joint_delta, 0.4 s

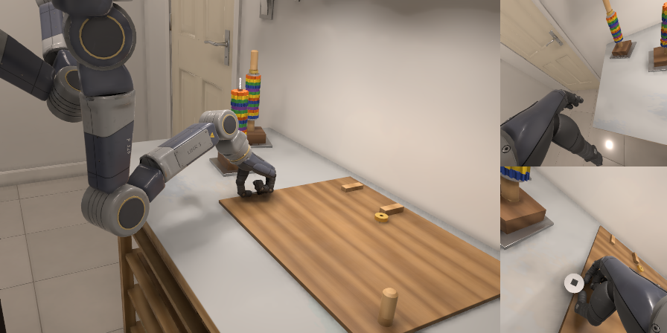R joints 43 5 -31 100 -12 -70 27, 463 -337 6, 2 2 -100, 79 -62 0, 6, tips 17 32 106, 18 62 108, 6 44 74, -10 40 66, -21 39 59. L joints -53 62 61 113 -45 -97 -36, 489 163 240, 0 0 -100, -100 0 0, 96, tips 15 12 123, 21 -106 124, 4 -106 125, -13 -107 122, -28 -104 102. Torso joints 560. Base. Camera -504 -727 501, 86 36 -37, 40 -91 5

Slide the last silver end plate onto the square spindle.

R482530495530505440513510t500493500i499507500m500500500r500500500l500500500 B500500500
